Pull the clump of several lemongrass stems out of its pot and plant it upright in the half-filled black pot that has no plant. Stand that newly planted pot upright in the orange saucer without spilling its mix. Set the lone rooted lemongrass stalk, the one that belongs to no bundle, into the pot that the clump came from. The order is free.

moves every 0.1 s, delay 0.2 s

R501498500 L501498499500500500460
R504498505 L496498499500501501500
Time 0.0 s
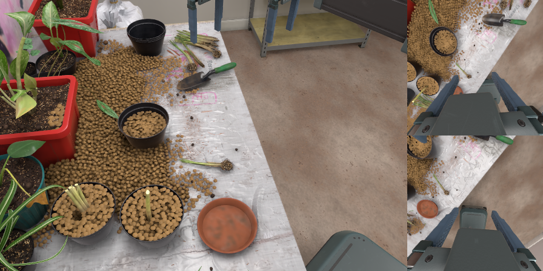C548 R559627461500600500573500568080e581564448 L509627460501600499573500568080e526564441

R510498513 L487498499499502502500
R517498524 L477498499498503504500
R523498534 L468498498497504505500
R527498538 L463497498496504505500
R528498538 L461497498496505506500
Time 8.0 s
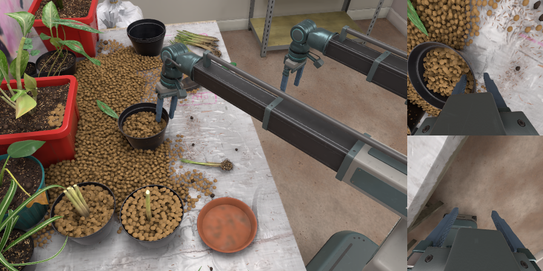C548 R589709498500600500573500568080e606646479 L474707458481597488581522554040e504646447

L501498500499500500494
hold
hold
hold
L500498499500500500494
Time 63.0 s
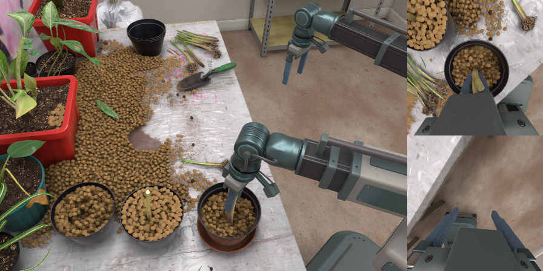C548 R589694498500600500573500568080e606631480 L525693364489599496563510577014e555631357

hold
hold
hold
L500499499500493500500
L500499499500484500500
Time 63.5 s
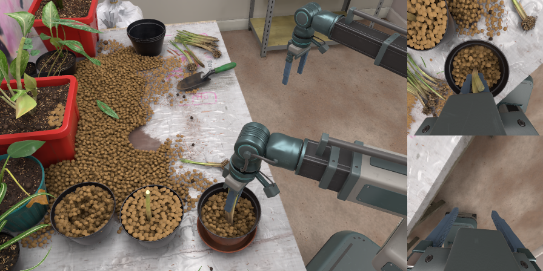C548 R589694498500600500573500568080e606631480 L525693364489599496563510577014e555631357

R500499500 L500499499500476500500
L501499499501469499500
L501499499501466499500
L501499499501466499500
L501499500501465499500
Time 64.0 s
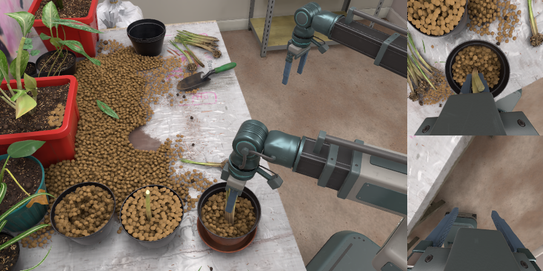C548 R589694499500600500573500568080e606631480 L524693364490599492533511594014e554631358

L501499500501465499500
L501499499501466500500
L502499499502465500500
L502499500502465500500
L501499501501467499500
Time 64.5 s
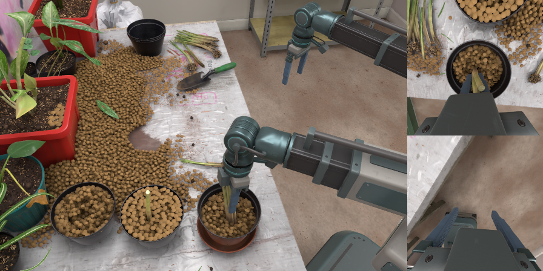C548 R589694499500600500573500568080e606631480 L524693363497599487464511592014e549631361

L501499501502472500500
L501499501502480500500
L501499500502489500500
hold
hold
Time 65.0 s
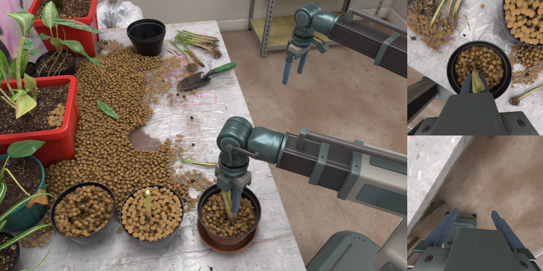C548 R589694498500600500573500568080e606631480 L525693363504599487425511566014e546631361

hold
hold
hold
hold
R500497499 L501498501
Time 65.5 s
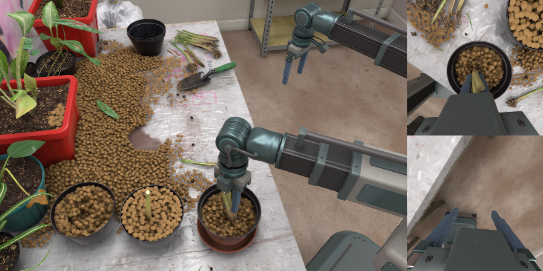C548 R589694499500600500573500568080e606631480 L525693363504599488423511563014e545631361

R500494499e500495500 L501494501e501495499
R500492500e500494500 L500493501e501494499
L501495500
hold
L501498500
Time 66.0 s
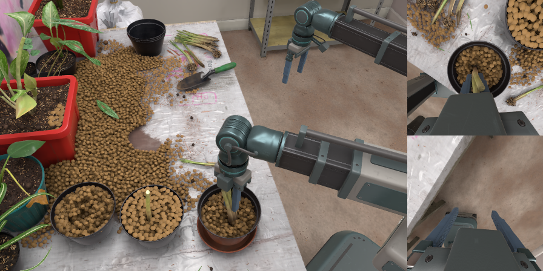C548 R588692498500600500573500568080e605629480 L525692363504599489423510563014e546629361

hold
R501498499
hold
hold
hold
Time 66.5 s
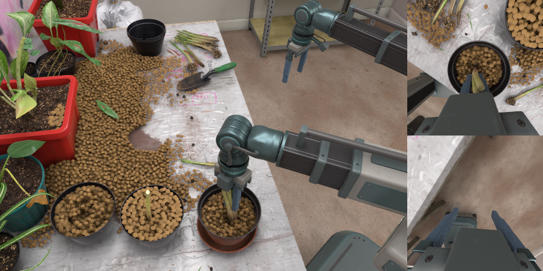C548 R588692499500600500573500568080e605629480 L525692363504599489423510563014e546629360

L501499500500500500528
hold
hold
hold
hold
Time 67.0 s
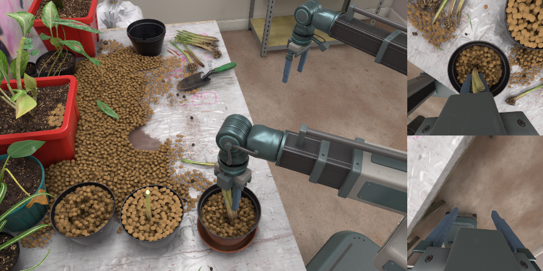C548 R588692498500600500573500568080e605629480 L525692363504599489423511563021e546629361

hold
hold
hold
hold
hold
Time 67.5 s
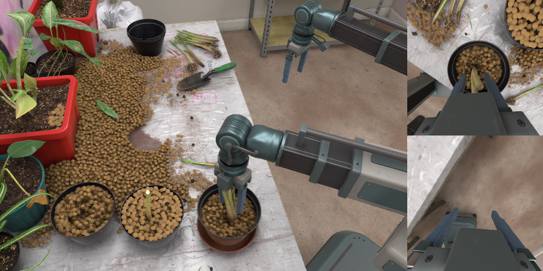C548 R588692498500600500573500568080e605629480 L525692363504599489423510563042e546629361

hold
L495499492
L488499484
L480499478500501500500
L475499479501503499500
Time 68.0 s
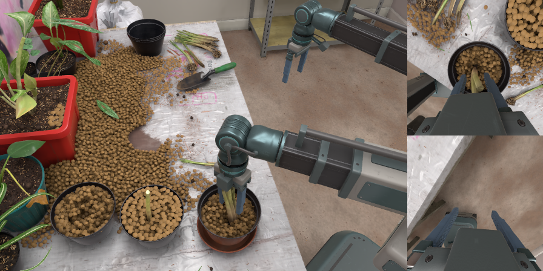C548 R588692498500600500573500568080e605629480 L524692362504599489423510563042e545629359

L477499503502510495500
L482498531504518492500
L487498547504521491500
L491497551505521491500
L493496553506521491500
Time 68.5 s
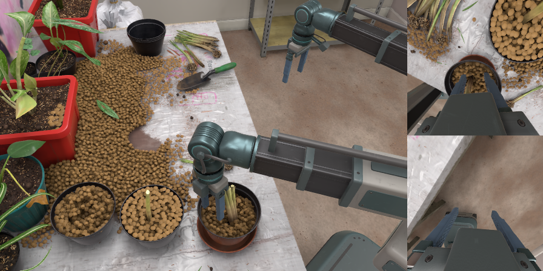C548 R588692498500600500573500568080e606629480 L512691362510599492435513575042e530629359

L493496553506521491500
L492495553506521491500
L492494552506520491500
L492494551507520491500
L493493550507520491500
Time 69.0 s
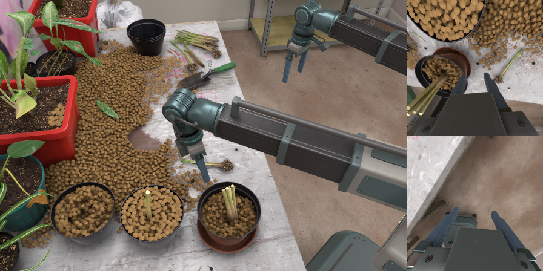C548 R588692498500600500573500568080e605629479 L507690391525597495473512595042e514629383

L494493543506518492500
L495494535505514494500
L497495525504510496500
L498496516503507497500
L500496508
